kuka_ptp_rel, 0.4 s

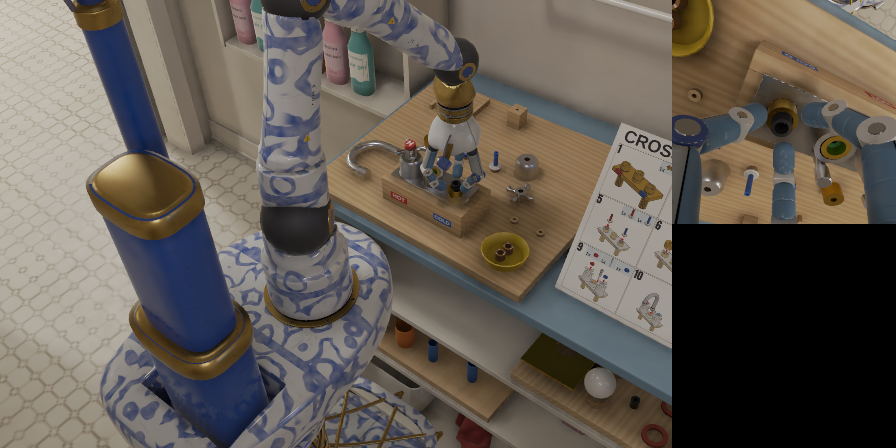R joints -33 12 -48 129 13 43 -106, 386 -61 856, 1 0 -100, 12 99 0, 31, tips 0 -23 147, 21 12 147, -20 11 147. Torso joints 432. Base. Camera -485 -652 1799, 49 52 -70, 65 -76 -10

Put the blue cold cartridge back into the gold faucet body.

PTP_REL {A1 1.12, A2 3.09, A3 1.10, A4 -7.52, A5 1.70, A6 5.26, A7 2.69}
GRIP(31.0)
